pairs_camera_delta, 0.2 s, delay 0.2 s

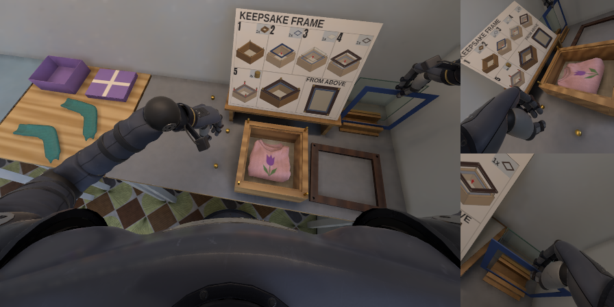R 556 -200 601, 0 41 91, 17 -90 41, 0, tips 15 40 124, 21 53 125, 4 53 125, -13 53 122, -28 52 109. L -58 -61 592, 0 41 91, -71 65 -29, 12, tips 15 -33 125, 21 -60 126, 4 -60 125, -13 -61 121, -27 -63 109. Base. Head 0 66. Camera 1469, 0 -41 -91

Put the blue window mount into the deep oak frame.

R: position x=+0 y=-13 z=-27 rotation rx=+0.0 ry=+0.1 rz=+0.3 thumb thumb_x=+1 thumb_y=+15 thumb_z=-5 index index_x=-1 index_y=-6 index_z=-2 middle middle_x=+0 middle_y=-3 middle_z=-1 ring ring_x=+1 ring_y=-3 ring_z=-1 little little_x=+1 little_y=-2 little_z=-1 | L: position x=+0 y=+0 z=+0 grip=+1 thumb thumb_x=+0 thumb_y=+0 thumb_z=+0 index index_x=+0 index_y=+0 index_z=+0 middle middle_x=+0 middle_y=+0 middle_z=+0 ring ring_x=+0 ring_y=+0 ring_z=+0 little little_x=+0 little_y=+0 little_z=+0 | base forward=+0 left=+0 turn_left=+0.0 | head pan=+0.1 tilt=+0.0
